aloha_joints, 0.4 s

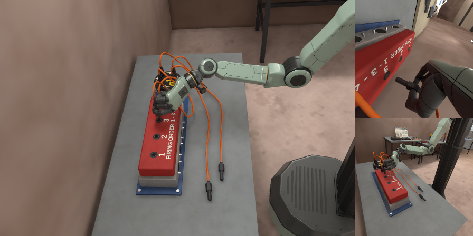R joints -9 25 76 53 -43 -132, 823 226 1037, 94 8 -34, -8 100 0, 7, tips 25 37 128, 24 73 131, 8 54 75, -14 52 67. Torso joints 741. Camera 407 1102 1969, 23 -64 -73, -97 -24 -9
[-0.157, 0.442, 1.319, 0.922, -0.751, -2.305, 0.06, 0.025, 0.037, 0.128, 0.024, 0.073, 0.131, 0.008, 0.054, 0.075, -0.014, 0.052, 0.067, 0.741]

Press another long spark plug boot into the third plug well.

[-0.167, 0.451, 1.303, 0.842, -0.775, -2.284, 0.00, 0.025, 0.042, 0.126, 0.024, 0.068, 0.129, 0.008, 0.054, 0.075, -0.014, 0.052, 0.067, 0.741]
